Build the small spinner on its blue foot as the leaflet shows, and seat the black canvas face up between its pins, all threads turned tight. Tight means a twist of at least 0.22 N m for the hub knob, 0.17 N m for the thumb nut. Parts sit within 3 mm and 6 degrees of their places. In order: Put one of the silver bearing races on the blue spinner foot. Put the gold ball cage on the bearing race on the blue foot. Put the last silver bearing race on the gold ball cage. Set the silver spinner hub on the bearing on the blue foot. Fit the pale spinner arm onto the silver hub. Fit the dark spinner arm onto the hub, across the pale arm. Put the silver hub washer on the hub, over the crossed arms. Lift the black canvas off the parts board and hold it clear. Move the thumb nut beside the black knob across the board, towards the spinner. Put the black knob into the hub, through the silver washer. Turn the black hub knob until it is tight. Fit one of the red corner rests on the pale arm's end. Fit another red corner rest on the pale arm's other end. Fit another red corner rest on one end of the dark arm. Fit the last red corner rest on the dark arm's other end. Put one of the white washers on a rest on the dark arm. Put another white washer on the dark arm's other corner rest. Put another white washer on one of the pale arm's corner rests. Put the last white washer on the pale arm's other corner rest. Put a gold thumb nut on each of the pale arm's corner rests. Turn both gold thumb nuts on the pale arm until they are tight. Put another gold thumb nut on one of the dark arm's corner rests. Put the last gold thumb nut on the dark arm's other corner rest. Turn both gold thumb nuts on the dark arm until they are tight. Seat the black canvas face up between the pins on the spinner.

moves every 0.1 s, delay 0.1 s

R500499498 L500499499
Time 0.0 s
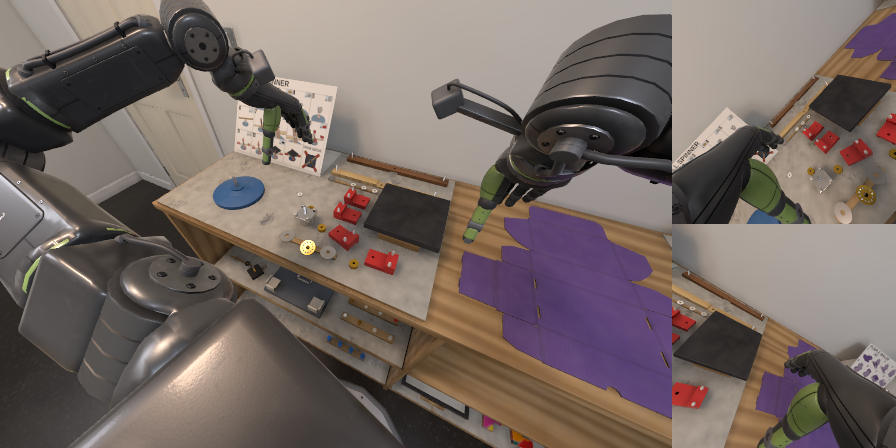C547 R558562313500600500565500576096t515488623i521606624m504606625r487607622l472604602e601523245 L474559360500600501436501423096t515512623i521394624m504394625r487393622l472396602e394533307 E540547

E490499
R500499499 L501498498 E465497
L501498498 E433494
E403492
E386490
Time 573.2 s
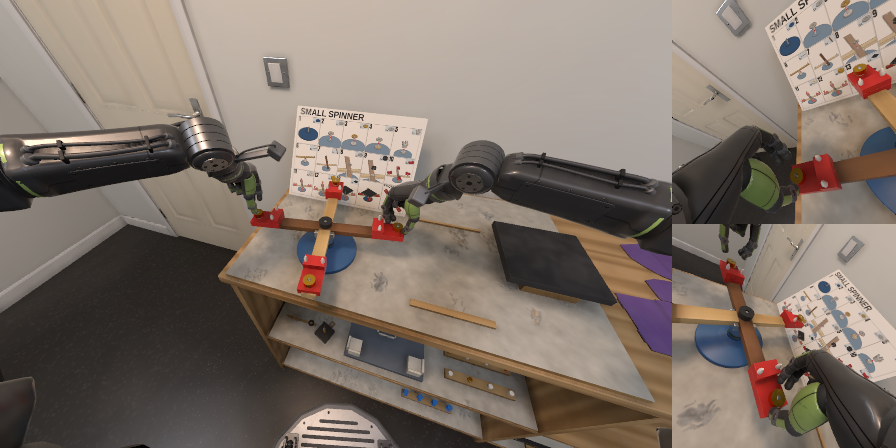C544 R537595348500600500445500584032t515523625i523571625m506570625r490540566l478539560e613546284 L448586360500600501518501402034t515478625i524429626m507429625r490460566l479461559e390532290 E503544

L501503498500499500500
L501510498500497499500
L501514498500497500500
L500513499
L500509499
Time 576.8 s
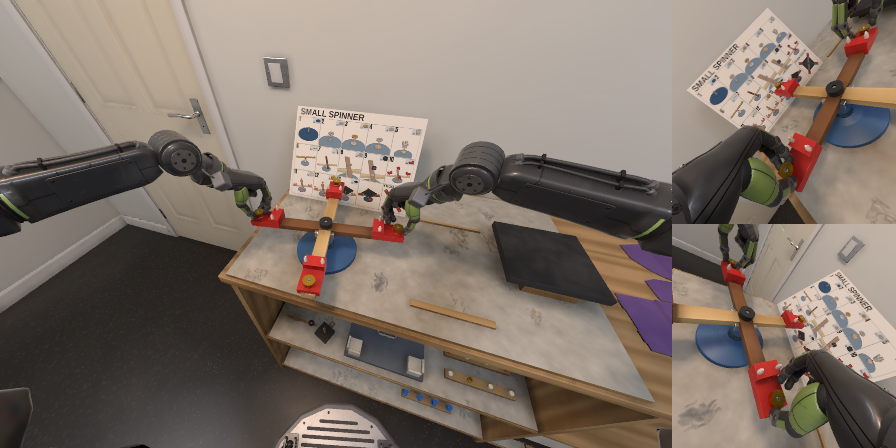C544 R537595348500600500445500584032t515523624i523571625m506570625r490540566l478539560e613546283 L448594360501600501437501423015t517468624i525437625m505439624r490458556l478459551e383542284 E503544

R501499497t500499500 Lt503505500i500495500m500493501r500500501l501500501
Lt497508500i499493500m501490501r500502503
Rt500499500 Lt494507500i499495500m501493501r499501506l501501505
Rt500499500 Li499498500m501498500l500501504
Lt496501500m501501500r500500503l500501506
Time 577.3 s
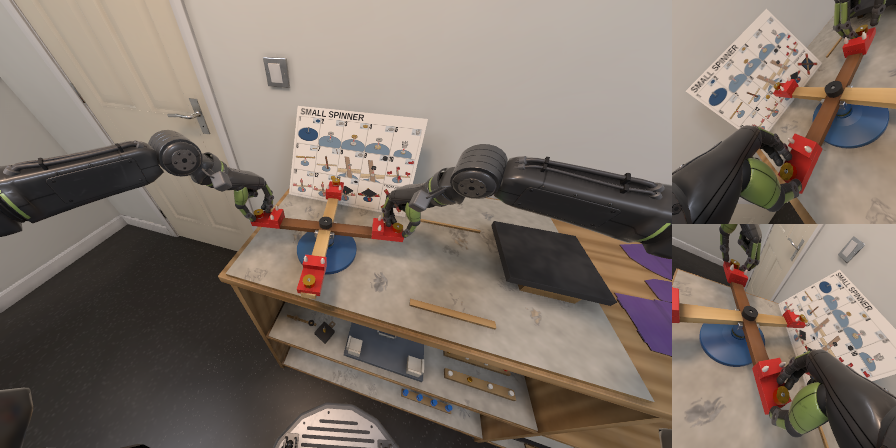C544 R537595346500600500445500584031t515524624i523571625m506570625r490540566l478539560e613546283 L448594360501600501436501423031t519475624i524430626m505429625r491460559l479460553e383542284 E503544

Lr500500502
R501498500 Lr500500502l500500503
Lr500500502
Lr500500502
Lr500500502
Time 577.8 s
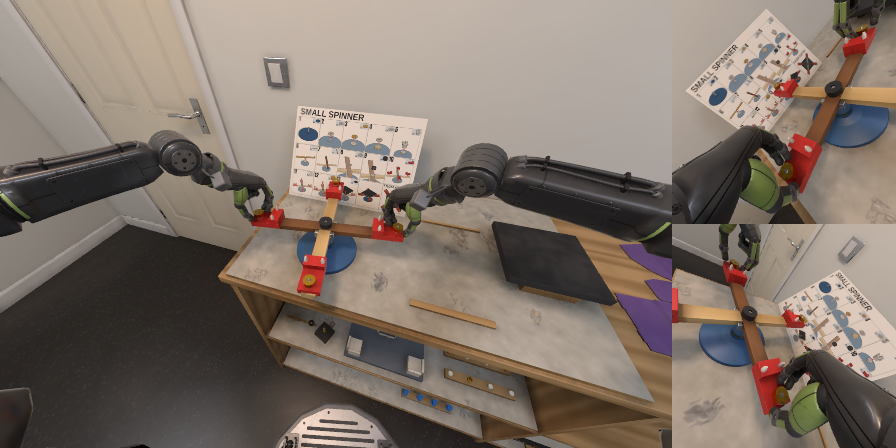C544 R538595347500600500445500584032t515523624i523571625m506570625r490540566l478539560e613546283 L448594360501600500436501423032t515477624i524430625m506430625r490460565l478461559e383542284 E503544

hold
R500499499
R500499499500501500500t500505500i500496500m500496500
R500499499500503500500
R500499499500505500500i500496500m500496500
Rt500504500i500496500m500496500
R500499499500502500500t500504500i500496500m500496500
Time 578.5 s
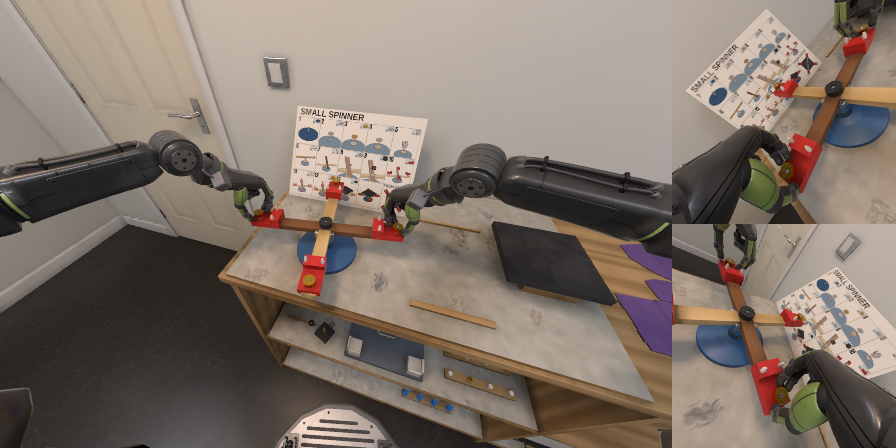C544 R537595347500600500449500586024t515528624i523567625m506566625r490540566l478539560e613546283 L448594360501600500436501423032t515477624i524430625m506430625r490460566l478461559e383542284 E503544

R501499499501505500500t500504500i500496500m501500500
R501499499501509500500t500499500i500496500
R500499499500515500500i500498500m500501500
R500499499500520500500t501510497i499497499m499494498r500500499l501500499
R501499499500524500500t502517495i499494498m499491497r500500497l501500497
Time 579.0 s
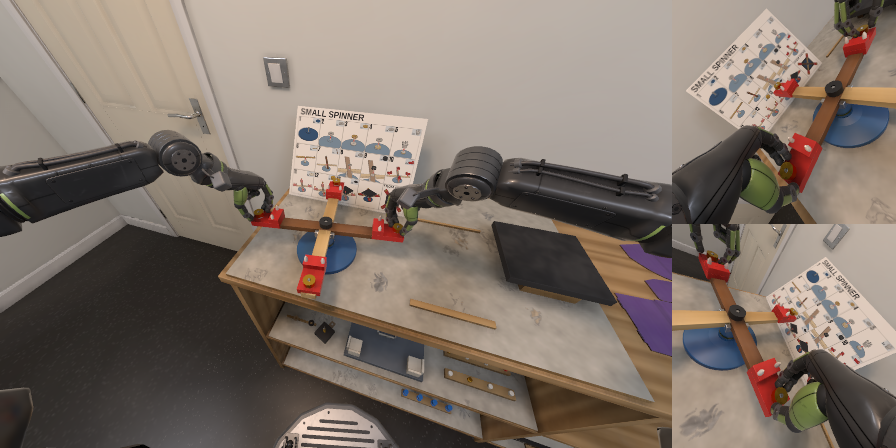C543 R537595347500600500462500592020t515529625i524562626m507566625r490540566l478539560e612545284 L448594360501600501436501423032t515477624i524430625m506430625r490460566l478461559e383542284 E503544

R501499499500527500500t501512497i499496498m500494498e488492511
R501499499500528500500t502512497i499494498m500493498r500500497l501500497
R501499499500529500500t503514496i498493498m500492497r500500497l500500498
R501499499500529500500t504516495i498492497m500490496l500500498
R501499499500528500500t505519494i498491497m500489496r500500497l500500498
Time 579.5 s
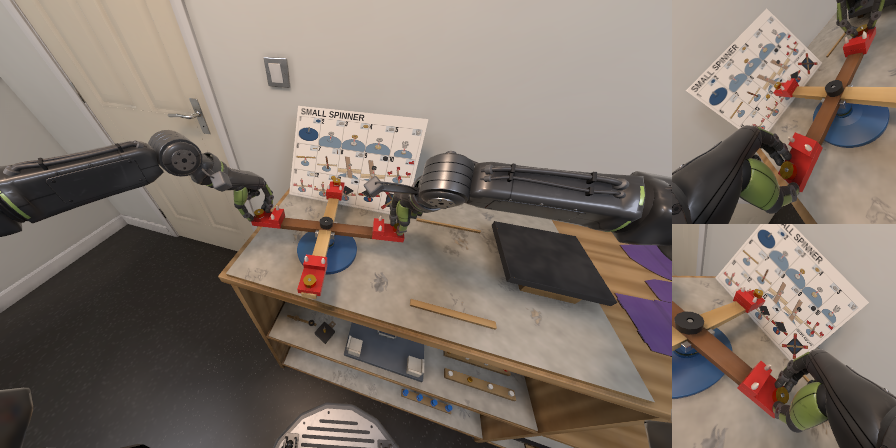C544 R537595346500600500510500599016t513532624i524562625m506565625r490540562l479539556e606542290 L448594360501600501436501423032t515477624i524430625m506430625r490460566l478461559e383542284 E503544

R501499499500528500500t506521493i498490497m499488496l500501498
R502499499500528500500t507522492i498490497m499488495r500501497l500501498e478495514
R502499499500529500500l500501498
R502499499500529500500t508523492r500501498l500501498e476496513
R502499499500528500500e475486510
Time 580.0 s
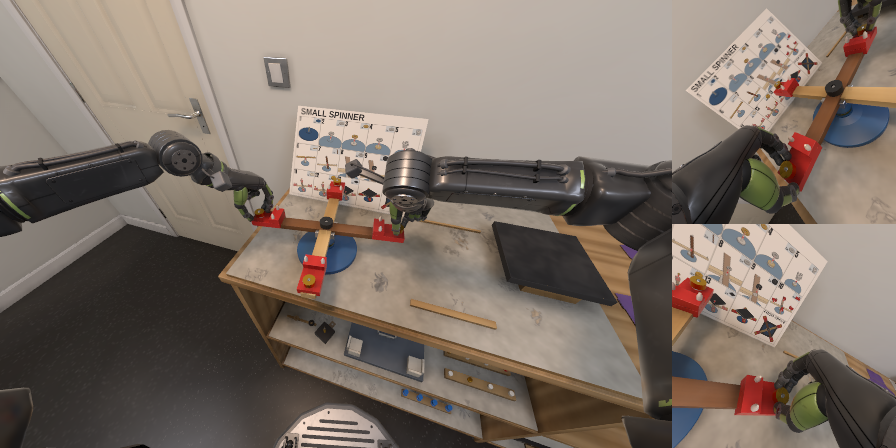C544 R537595346500600500559500581015t511532624i524560625m506564625r490541558l478541553e594541298 L448594360501600500436501423032t515477624i524430625m506430625r490460566l478461559e383542284 E503544

R502499499500526500500t511523492r499501499l500501499e475479507
R503499499500519500500t513524491i498492497e481482504
R503499499500512500500
R503499499499509500500t507523491i499495498m499488495r500502499e492493501
R503499499499508500500
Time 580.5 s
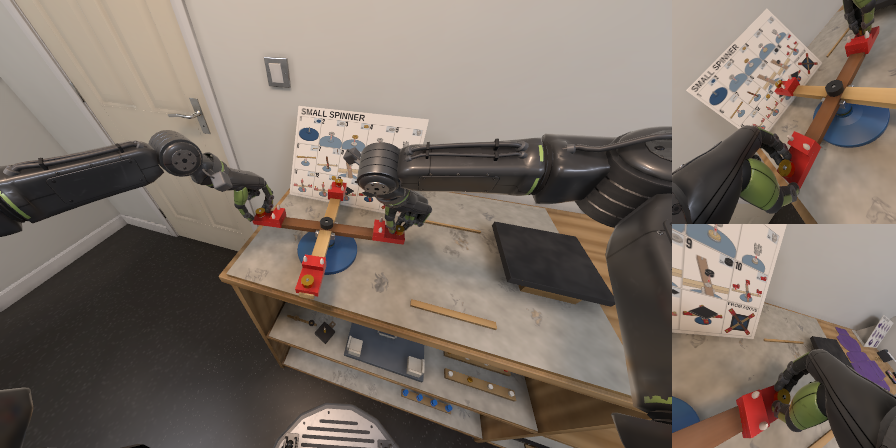C544 R537595347500600501586500552014t515532624i523558624m506564625r490542556l478542551e584534301 L448594360501600501436501423032t515477624i524430625m506429625r490460566l478461559e384542284 E503544

R503499499500508500500e492493501
R503499499500507500500
R503499499500504500500
Lm500501500
hold
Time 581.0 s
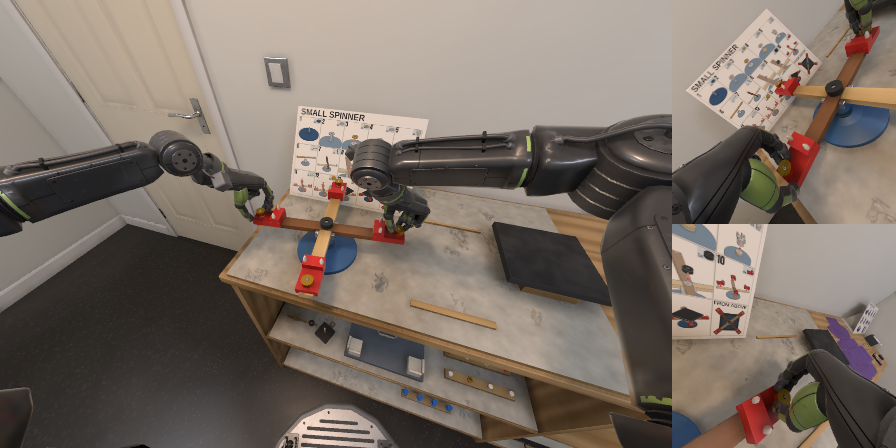C544 R537595347500600500591500541014t514532624i523557624m506564625r490543556l478542551e580531302 L448594360501600501436501423032t515477624i524430625m506429625r490460566l478461559e384542284 E503544

hold
R501499499500500500500
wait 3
R501499499 Lm500502500
Ri499496498m499486494
hold
Lm500501499
Rt507521493i499497499m499487495
R502499499t503509498i500498500m500494498
R504499499t500499500i500501500m500501500e500495498
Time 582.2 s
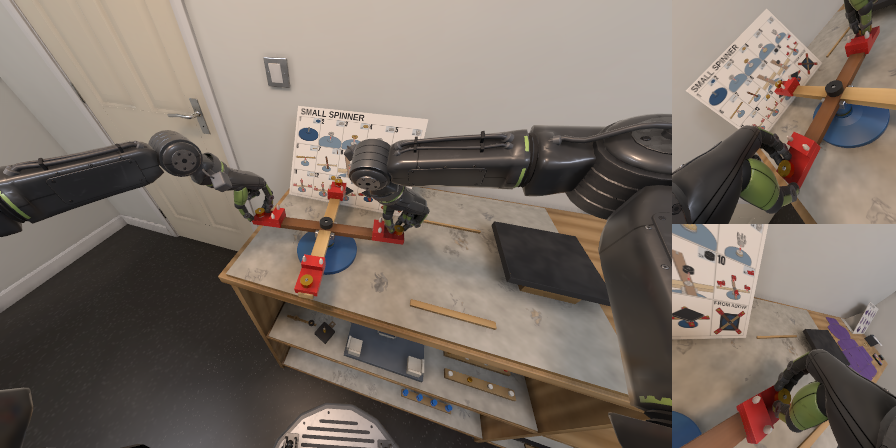C544 R536595347500600500591500542014t514532624i523558624m506565625r490543556l478542551e580531302 L448594360501600500436501423032t515477624i524430625m506430625r490460566l478461559e383542284 E503544

R504499499500500500500t500498500i500503500m500503500e498492498
Rt501497500i500505500m500505500e498492498
R501499497500495500500t501494500i500509501m500506500r500499502l500499501
R500499496500488501500t501493500i500509501m500503500r500498506l501498505
R499499496500478501500t501496500r500499504l500499503 Lm500499500
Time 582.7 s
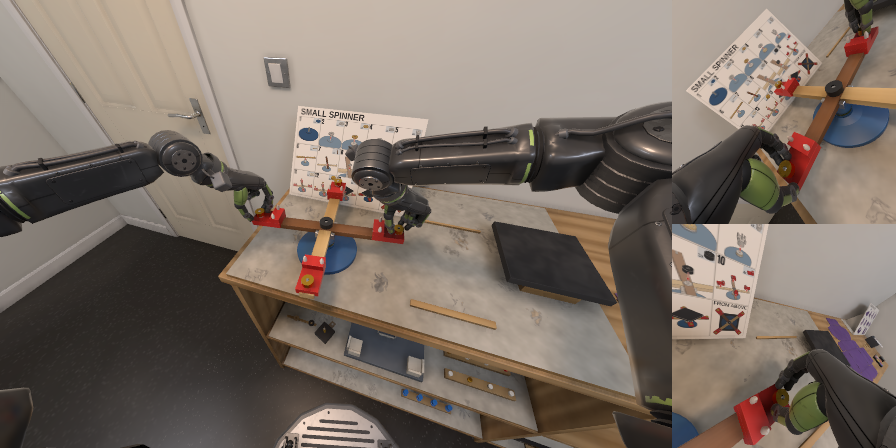C544 R537595346500600500590500544024t514527624i524563624m506569625r490543556l478542551e580528301 L448594360501600500436501423032t515477624i524430625m506430625r490460566l478461559e383542284 E503544

R499499496500468500500r500497504l501499505
R500499497500460500500r500498504l501499504
R501499498500455500500
R502499498500453500500l500500502
R502499498500452501500r500500502
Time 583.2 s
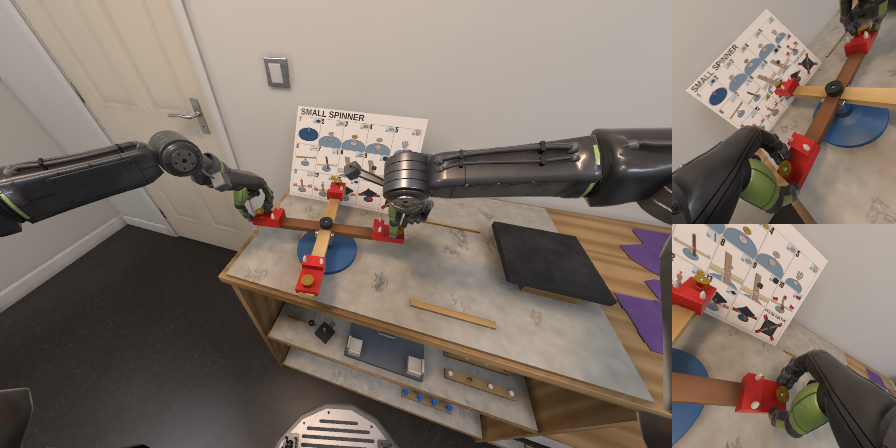C544 R537595345500600500547500589032t515523624i523570625m506571625r490539564l479539558e594529294 L448594360501600500436501423032t515477624i524430625m506429625r490460566l478461559e383542284 E503544

R501499499500455501500l500500501e533510477
R501499499500459500500r500501501
R501499499501473500500r500501501
R500499499501489501500
R500499499
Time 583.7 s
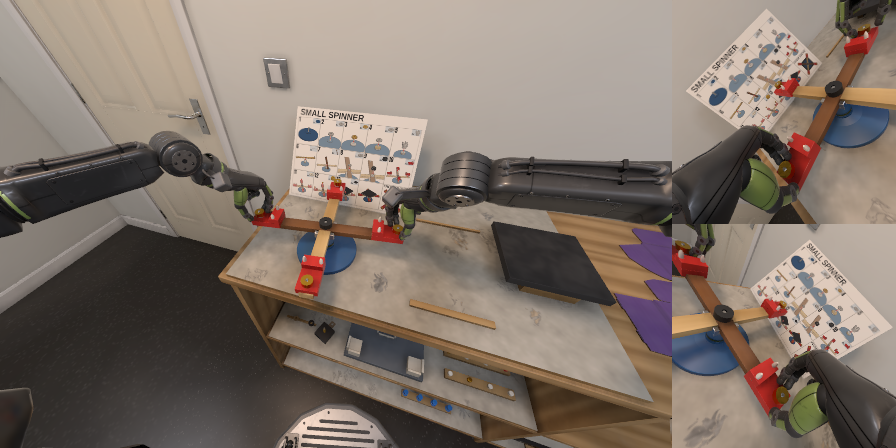C543 R537595345500600500473500596032t515523624i523570625m506571625r490540566l478539559e609534284 L448594360501600500436501423032t515477624i524430625m506429625r490460566l478461559e383542284 E503544

hold
Rt500502500i500499500m500498500
R501499500t500505500i500497500m500495500
Rt500505500
Rt500505500i500497500m500495500
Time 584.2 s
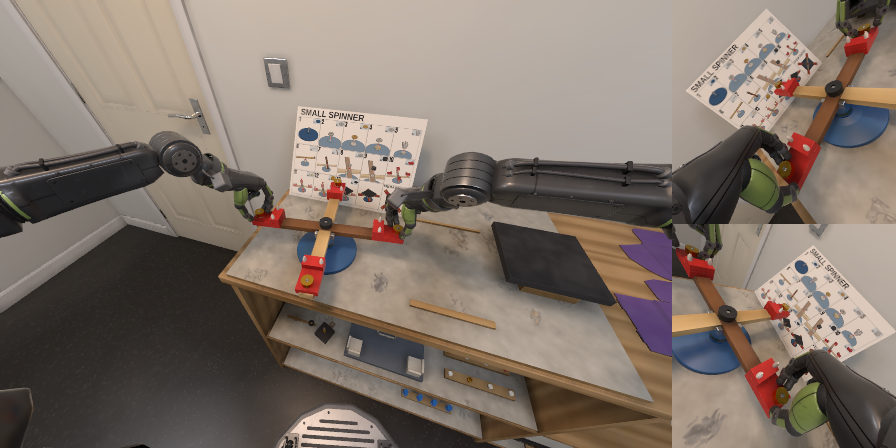C544 R537595346500600500471500596027t515526624i523568625m506567625r490540566l479539560e610535283 L448594360501600500436501423032t515477624i524430625m506429625r490460566l478461559e383542284 E503544

Rt500504500i500497500m500495500
R501499499500503500500t500504500i500497500m500495500
R501498499500507500500t500499500i500497501m500500499
R500498499500513500500i500497501
R500499499500518500500t500503499i500501500m500497499e489493508
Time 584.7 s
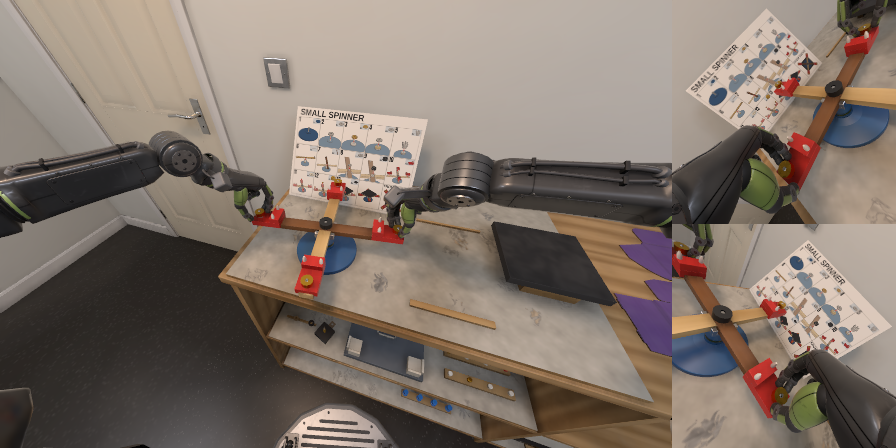C544 R537595346499600500479500598021t515528625i524564626m506564625r490540566l479539560e610534284 L448594360501600500436501423032t515477624i524430625m506429625r490460566l478461559e383542284 E503544

R500499499500523500500t501513497i499496498m500493498r500500498l500500499
R500499499500526499500t502519494i499493497m500490497r500500497l501500497
R500499499500527500500t502520494m499490496
R500500499500528500500t503517495i499495498r500500497l501501497e478493515
R501499499500527500500t505518494i499495498m499488495r500500497
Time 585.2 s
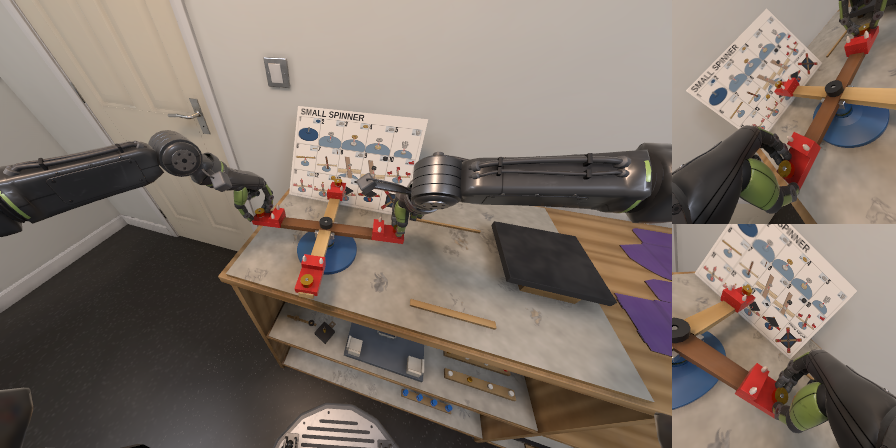C544 R537595346499600500524500597016t512531624i523561624m506564625r490540563l479539557e602531290 L448594360501600501436501423032t515477624i524430625m506429625r490460566l478461559e383542284 E503544

R501499499500524500500t507521493i499495498m499487494l500500498
R501499499500516500500t508523492i499493498m500486494r500500497l500500498
R501499499t510522492l500500498
Rr500501497l500501498 Lm500501500
Rt511522492l500501498
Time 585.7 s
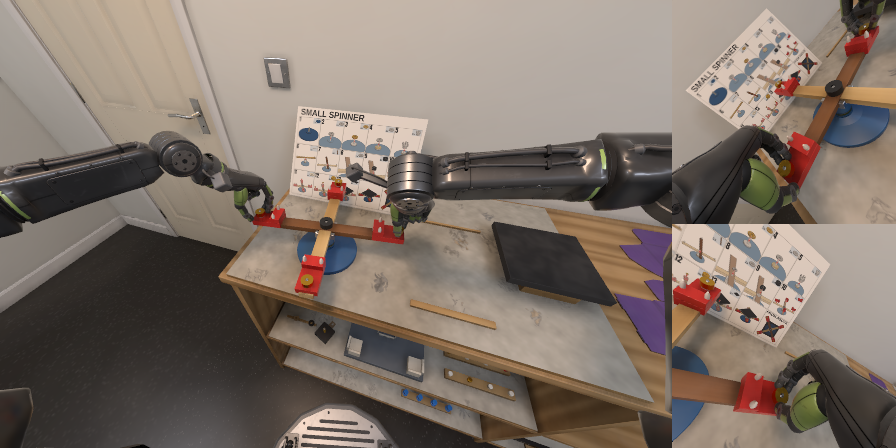C544 R537595345500600500551500586014t510532623i524561624m506563625r490540559l479540554e594529295 L448594360501600500436501423032t515477624i524430625m506429625r490460566l478461559e383542284 E503544

hold
Rt511522492r500501498l500501498
R501499499500502500500
R501499499500504500500
R501499499500508500500t512522492i497492497m499485493r499502499
R501499499500512500500
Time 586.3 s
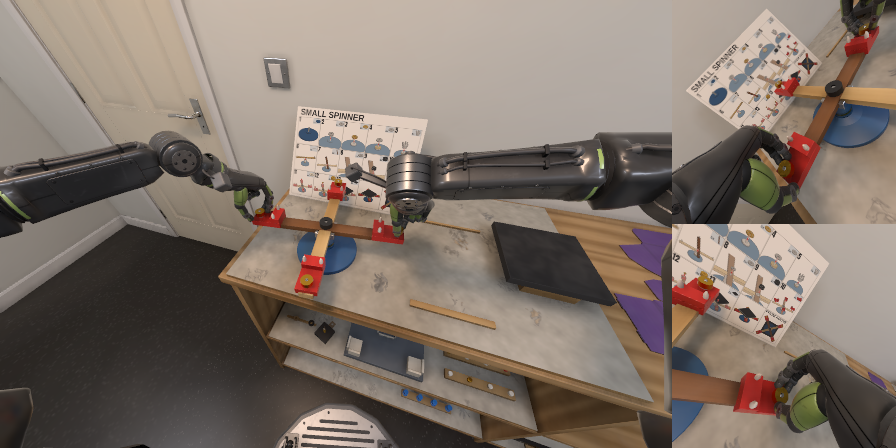C544 R537595345500600500552500585015t511532623i525561624m507563625r490542556l478542551e593529295 L448594360501600501436501423032t515477624i524430625m506429625r490460566l478461559e383542284 E503544

R501499499500516500500t513522492e486498507 Lm500501501
R501499499500519500500
R501499499500519500500t514523492i498493498
R502499499500514500500
R501499499500498500500 Lm500501499
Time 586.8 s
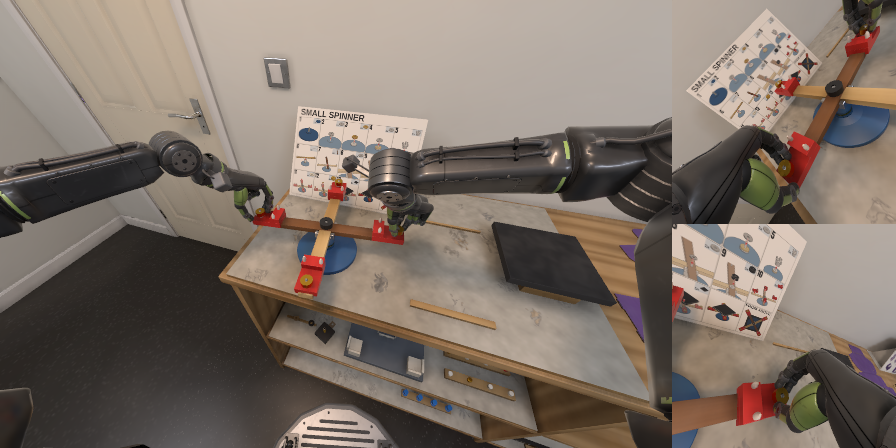C544 R537595345500600500574500567015t512532624i524560624m507563625r490543556l478542551e586529299 L448594360501600501436501423032t515477624i524430625m506429626r490460566l478461559e383542284 E503544

Lm500502499
hold
hold
hold
R501499499t509519494i498494498m499487495 L501496499t500501500m500501499
Rt504507498i499498499m500495498 L501493499
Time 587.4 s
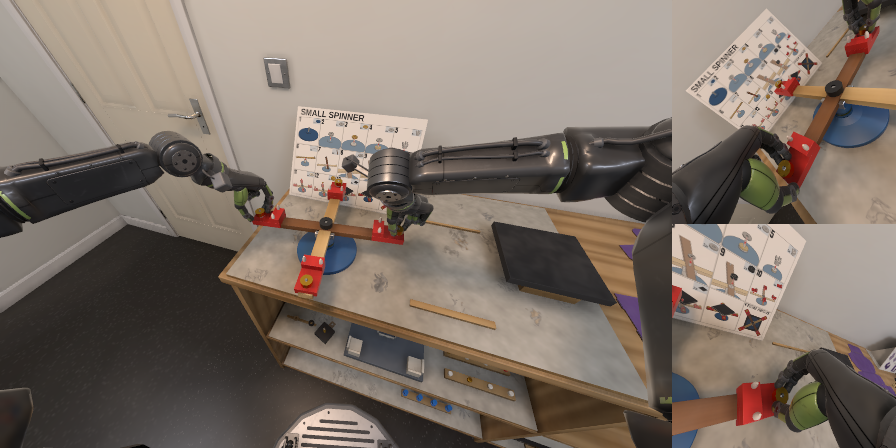C544 R537595345500600500573500569015t514532624i524561625m507563625r490543556l478542551e587529298 L448594360501600500436501423032t515477624i524430625m506429626r490460566l478461559e383542284 E503544

Rt500499500i500501500m500501500 L501483499
R501498499t500497500i500503500m500503500 L501474499
R501497499t501496500i500505500m500505500 L501474499
R501494499t501492500i500509501m500507500r500499502l500499501 L501481499m500499500
R501484499t501494500m500505500r500498506l501498505 L501487499
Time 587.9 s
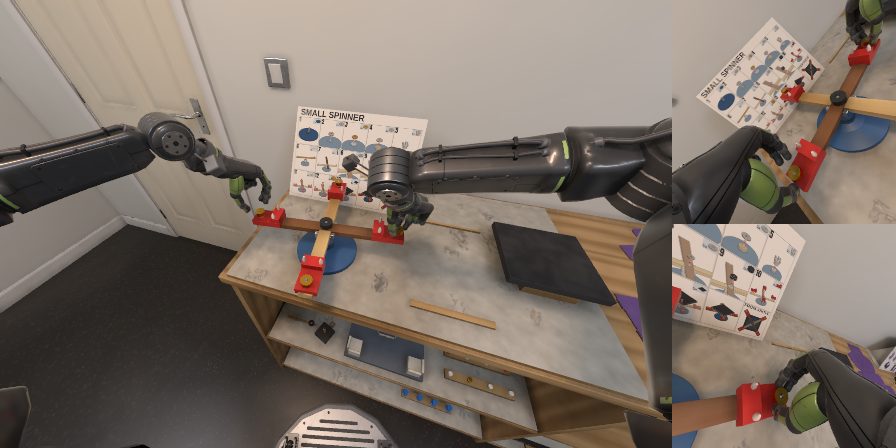C544 R537595345500600500573500568022t514528624i524564625m506567625r490543556l478542551e587529298 L448585360501600501436501423033t515477624i524430625m506430625r490460566l478461559e383540284 E503544

R501475499i500504501m500502500r500498504l500498504 L501490499
R501473498r500499507l501498504
R501476498i499500500r500499505l501499504
R501486499r500499505l501500504e499492497
Rr500500502 L501499499
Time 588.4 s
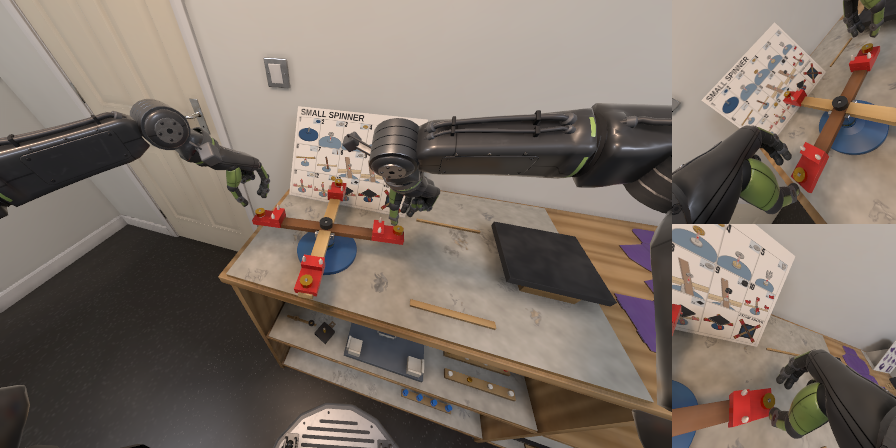C544 R537584345500600500573500568034t515522624i524571626m506571625r490541564l479539557e587524296 L448582360501600501436501423033t515477624i524430625m506429625r490460566l478461559e384539284 E503544

Rr500500501
Rl500500501
hold
hold
L501498498
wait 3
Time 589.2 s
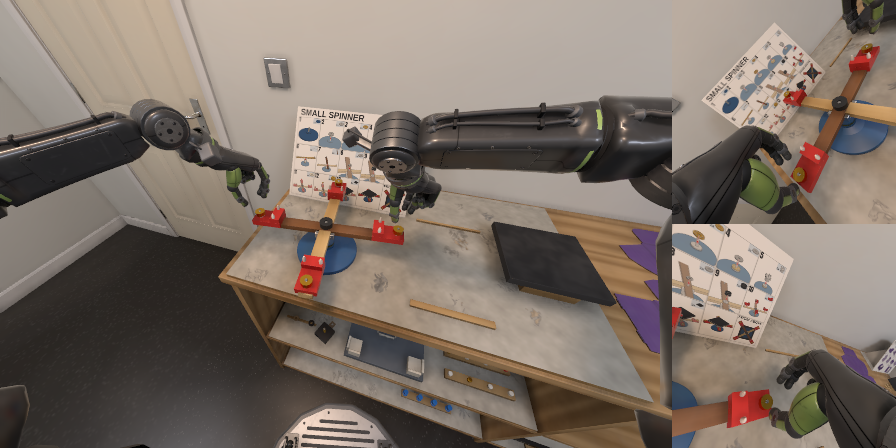C544 R537583345500600500573500568034t515522624i523571626m506571625r490540566l479539560e587523296 L448582360501600500436501423033t515477624i524430625m506429625r490460566l478461559e384539284 E503544

L502499499 B499497500
B497488500
B494475500
B490463500
Rt500501500 B487452500
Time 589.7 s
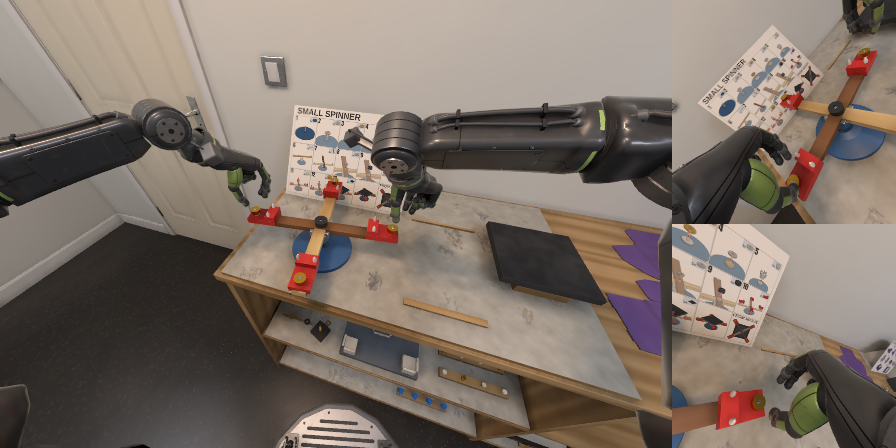C544 R538583345501600500573499568034t515522624i523571626m506571625r490540566l479539560e588523295 L450582360501600500436501423033t515477624i524430625m506429625r490460566l478461559e384538284 E503544

L504497497 B486445500
B485441500
B485441500
B485443500
B487448500
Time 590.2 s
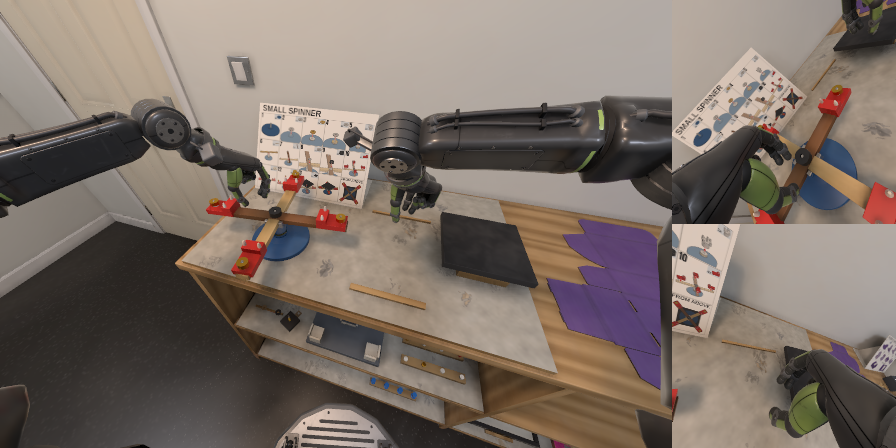C543 R537583346500600500573500568033t515523624i523571626m506571625r490540566l479539560e584523297 L448581360500600501436501423033t515477624i524430625m506429625r490460566l478461559e380539285 E503544

B489456500
B491466500
B494478500
B497490500
hold
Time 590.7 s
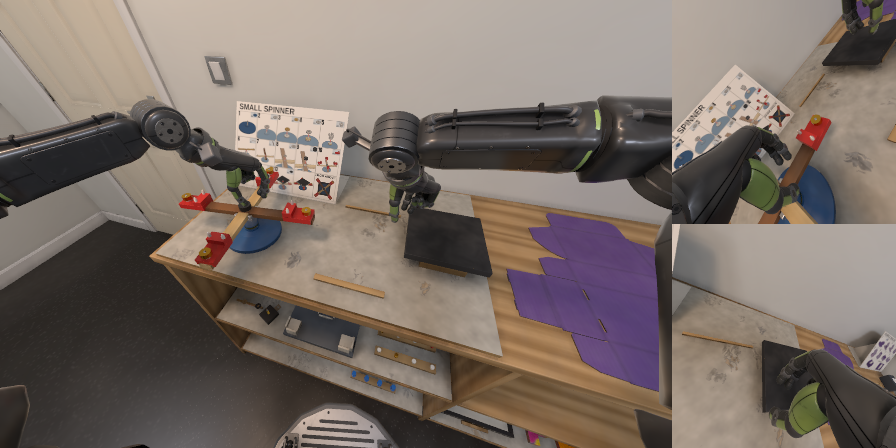C543 R536583346500600500573500568033t515523624i523571626m506571625r490540566l479539560e584523297 L448581360500600501436501423033t515477624i524430625m506429625r490460566l478461559e381539285 E503544

hold
hold
hold
hold
hold
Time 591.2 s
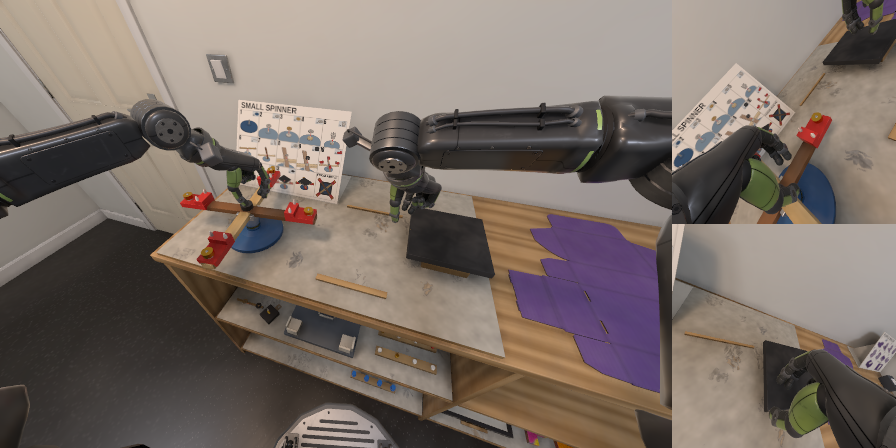C544 R537583345500600500573500568033t515523624i523571626m506571625r490540566l479539560e587523296 L448582360501600500436501423033t515477624i524430625m506429625r490460566l478461559e384539284 E503544

hold
hold
hold
Li500499500
Lt499503501i499495501m500503499
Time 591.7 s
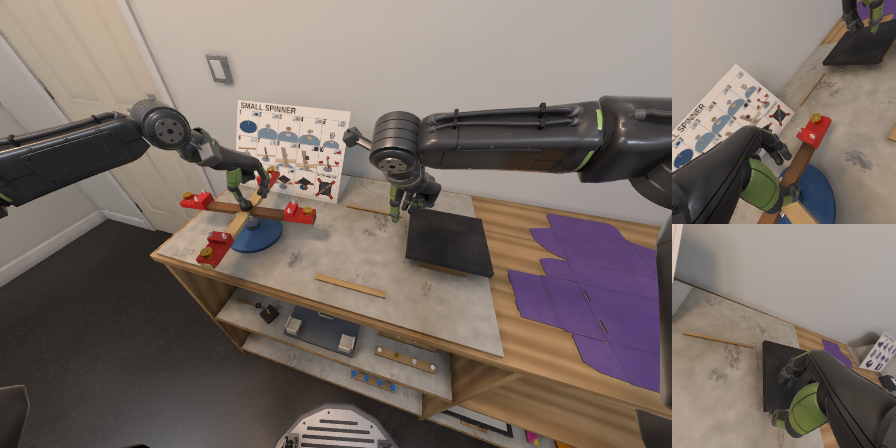C544 R537583346500600500573500568033t515523624i523571626m506571625r490540566l479539560e587523296 L448582360501600500436501423033t515477624i524430625m506429625r490460566l478461559e384539284 E503544

Lt499513502i497484502m499516489
Lt500524501i495476501m499526470
Lt500529498i493474498m500522459
Lt500522497i494481496m501510464
Lt500512497m501503483
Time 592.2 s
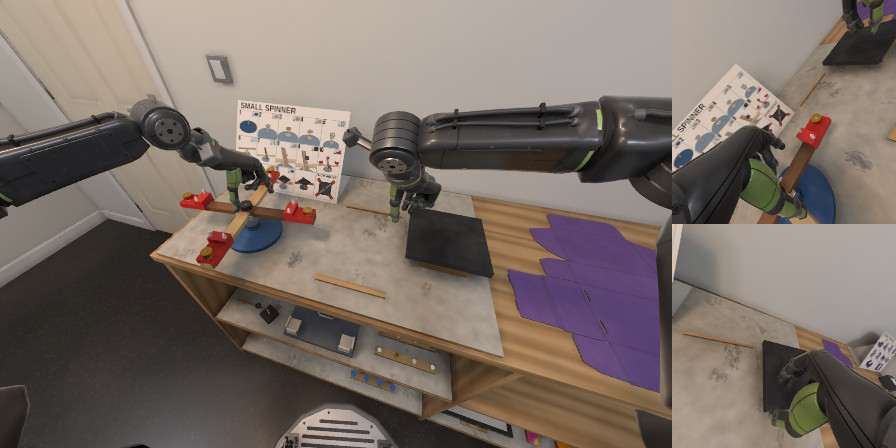C544 R537583345500600500573500568033t515523624i523571626m506571625r490540566l479539560e587523296 L448582360501600500436501423061t515505625i517401626m506456588r490460566l478461559e384539284 E503544

Lm500501494
Lm500500497
Lm500499497
hold
Rt500498501i500503501m500498499
Rt500489502i498513502m499487491
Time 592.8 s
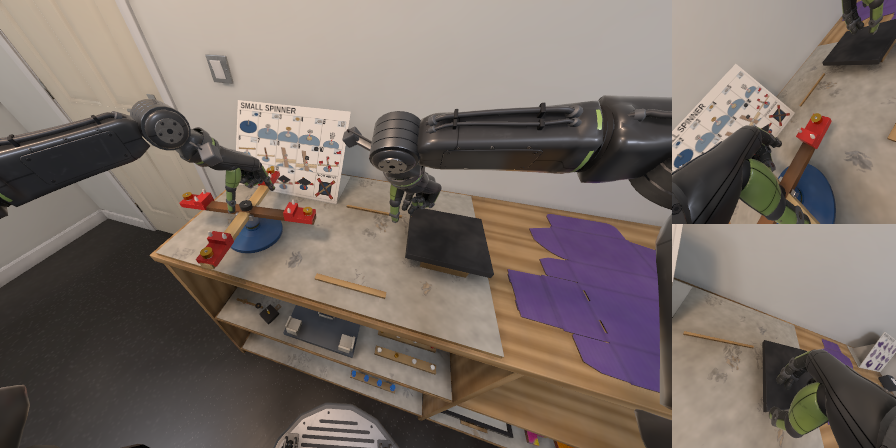C544 R537583345500600500573500568033t515523624i523571626m506571625r490540566l479539560e587523296 L448582360501600500436501423070t515512623i515397625m506456575r490460566l478461559e384539284 E503544

Rt500477501i496524501m499476474
Rt500471499i495528498m499478461
Rt500475497i494521496m501487465
Rm501495479
hold
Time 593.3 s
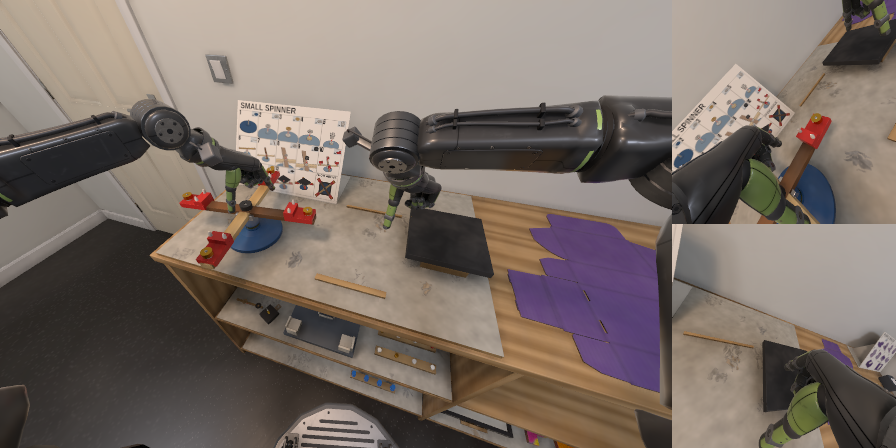C544 R537583345500600500573500568068t515491624i517604625m506544583r490540566l479539560e587523296 L448582360501600500436501423071t515512623i515397624m506456575r490460566l478461559e384539284 E503544

Rm500500494
Rm500501496
hold
hold
hold
R514499499502498502500t500513502i499493502 L517499500498499498500t500486502i500508501
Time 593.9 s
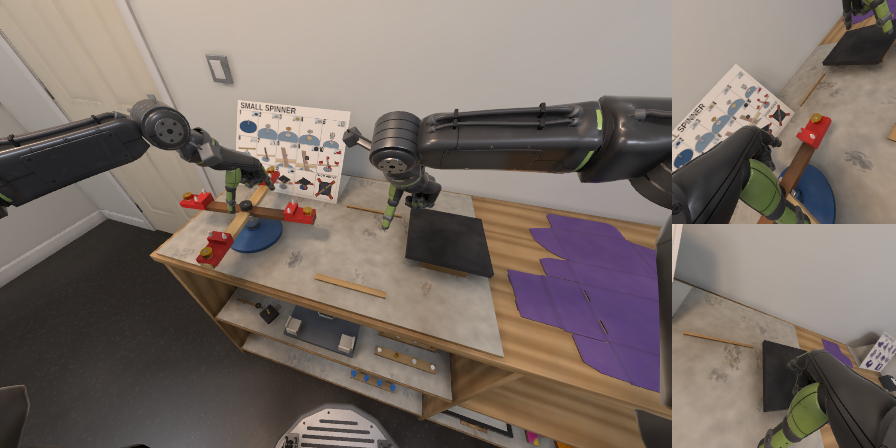C544 R537583345500600500573500568072t515488623i516605624m506544575r490540566l479539560e587523296 L448582360501600500436501423071t515512623i515396624m506456575r490460566l478461559e384539284 E503544

R528499499504496504500t500517502i499489502 L534499502496497496500t500484502i500512501
R540500498507494507500i499489501 L549499503495495493500i500511500
R546501498508493509500t500501500i500497500 L556499503494494491500t500497500e527495525
R548502498509491510500t501508500i501490501m500500498r500500498l500500498 L558501503492493489500t500498499e530497526
R547502498510490511500t500501500i500496500m500500499r500500501l501500500 L557502504492493488500t500497500i500502500e530500524
